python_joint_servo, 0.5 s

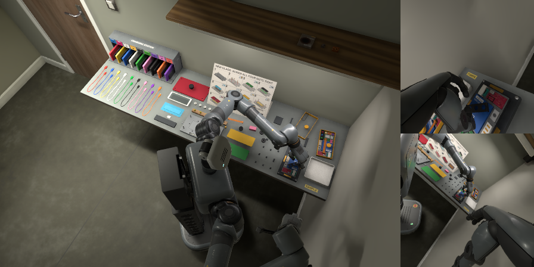R joints 95 142 -62 125 -44 91 144, 276 -317 1180, -4 -24 -97, 65 73 -21, 96, tips 17 -13 122, 29 106 123, 6 107 125, -18 107 121. L joints 48 57 -53 121 64 -58 8, 533 50 869, 5 2 -100, -50 86 -1, 10, tips 17 -27 106, 25 -63 107, 6 -44 74, -13 -40 65. Torso joints 578. Base. Camera 14 -427 2304, 2 48 -88, 98 -20 -8
right.servo_j([1.664, 2.470, -1.077, 2.175, -0.773, 1.594, 2.508])
right.gripper.move(0.096)
right.move_thumb(0.017, -0.013, 0.122)
right.move_index(0.029, 0.106, 0.123)
right.move_middle(0.006, 0.107, 0.125)
right.move_ring(-0.018, 0.107, 0.121)
left.servo_j([0.829, 0.998, -0.927, 2.106, 1.119, -1.008, 0.147])
left.gripper.move(0.010)
left.move_thumb(0.017, -0.027, 0.106)
left.move_index(0.025, -0.063, 0.107)
left.move_middle(0.006, -0.044, 0.074)
left.move_ring(-0.013, -0.040, 0.065)
torso.move(0.578)
base.move(0.000, 0.000, 0.000)

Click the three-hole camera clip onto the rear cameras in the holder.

right.servo_j([1.664, 2.471, -1.076, 2.176, -0.772, 1.595, 2.508])
right.move_index(0.029, 0.106, 0.124)
left.servo_j([0.865, 0.949, -0.933, 1.946, 1.438, -1.012, -0.317])
left.gripper.move(0.014)
left.move_thumb(0.017, -0.025, 0.107)
left.move_index(0.026, -0.066, 0.109)
left.move_middle(0.006, -0.044, 0.075)
left.move_ring(-0.013, -0.040, 0.066)
